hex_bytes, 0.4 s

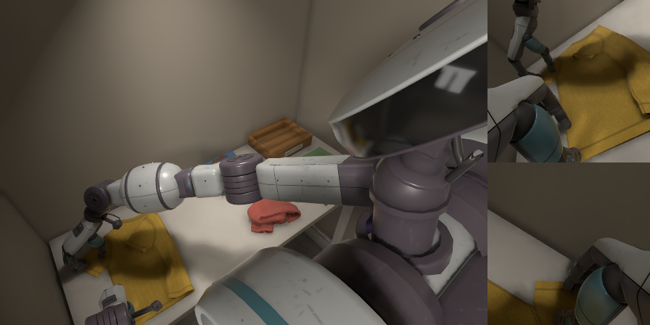R -515 899 509, -1 100 -1, -82 -1 -58, 35, tips 21 30 153, 30 85 154, 6 85 154. L -346 899 332, -1 100 1, 61 2 -79, 19, tips 21 -31 153, 23 -86 155, 9 -54 93. Base. Camera 1701, -1 68 73, 100 2 0

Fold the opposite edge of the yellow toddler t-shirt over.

8027BC7FA800800800D1F7FD8398008007A98008007AA80080A7C47FD800800800EA88007D37FF80D859801800800800800800800
